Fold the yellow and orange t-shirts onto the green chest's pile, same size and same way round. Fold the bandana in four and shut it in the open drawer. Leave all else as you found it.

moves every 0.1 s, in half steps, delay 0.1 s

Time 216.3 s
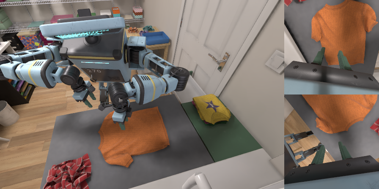C546 R426650377518598506485508401044e340586378 L479649341504600494517506598042e545604379

R509486508493470504500 L555486541501470504500
R507486507493470507500e521482498 L555488544501470504500
R510486507493470507500 L557490545501468504500
R510488507492470506500 L554492542501470504500
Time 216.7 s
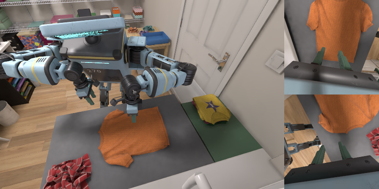C546 R428646378512599504511502401044e345583377 L492646351502600495490505599042e559604393

R507494504494482503500 L535496527501482501500
R501498501499494501500 L511498508
hold
hold
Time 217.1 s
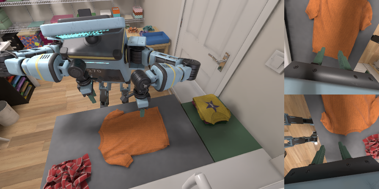C546 R429645379509600502522500402044e347582377 L498645356501600495479505598042e562604398

hold
hold
R479522507500514500500 L480522514500504500500
R456544516500526503500 L462546530501510501500e491508489
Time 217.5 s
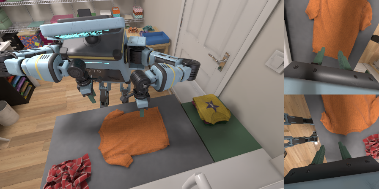C546 R429645379510600502521500402044e345583377 L498645356501600495479505598042e562605397

R446554520501532504500 L454556536503512500500e489508483
R446554520501532504500 L455554534503510500500e483512477
R449552520503532503500 L455554534501510501500e481522476
R449552520501532504500 L455554534501510501500
